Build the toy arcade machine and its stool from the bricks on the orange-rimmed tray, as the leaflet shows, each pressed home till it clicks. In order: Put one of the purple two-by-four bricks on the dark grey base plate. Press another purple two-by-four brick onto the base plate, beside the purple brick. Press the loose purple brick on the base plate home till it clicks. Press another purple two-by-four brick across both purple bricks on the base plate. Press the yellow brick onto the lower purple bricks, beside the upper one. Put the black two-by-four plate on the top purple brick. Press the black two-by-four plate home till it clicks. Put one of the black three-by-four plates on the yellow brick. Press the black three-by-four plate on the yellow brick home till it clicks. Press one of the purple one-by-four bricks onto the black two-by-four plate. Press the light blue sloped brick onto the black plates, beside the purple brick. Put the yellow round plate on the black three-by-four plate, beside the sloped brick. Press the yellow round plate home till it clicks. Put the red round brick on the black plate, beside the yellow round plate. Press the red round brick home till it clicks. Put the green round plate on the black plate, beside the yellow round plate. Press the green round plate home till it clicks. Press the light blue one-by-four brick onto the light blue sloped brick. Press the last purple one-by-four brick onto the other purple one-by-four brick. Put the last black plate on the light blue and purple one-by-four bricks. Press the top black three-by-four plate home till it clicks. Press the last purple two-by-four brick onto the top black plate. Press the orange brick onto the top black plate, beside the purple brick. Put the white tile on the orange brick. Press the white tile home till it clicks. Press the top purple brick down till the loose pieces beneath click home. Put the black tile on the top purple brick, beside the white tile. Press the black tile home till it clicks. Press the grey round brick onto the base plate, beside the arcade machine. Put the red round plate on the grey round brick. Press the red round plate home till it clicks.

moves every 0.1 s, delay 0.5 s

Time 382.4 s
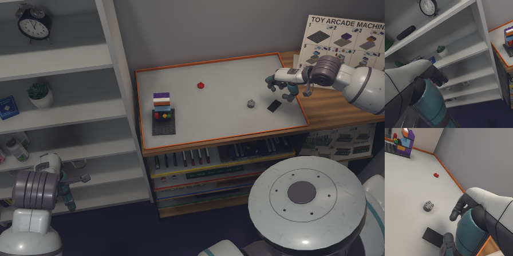C556 R588774477495600505426493566018t524531633i526585635m508554593e710736403 L407726355500600500547500412119t521514652i530370654m506370654e410730234

R499524498
R500520499
R500516499
R500511499
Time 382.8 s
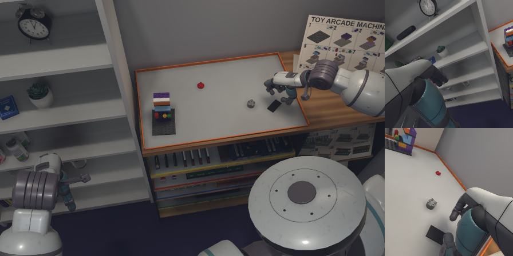C556 R587781475496600504426494566018t524531633i526585635m508554593e711737403 L407726355500600500547500412119t521514652i530370654m506370654e410730234

R500507500
R500503500
hold
R500501500
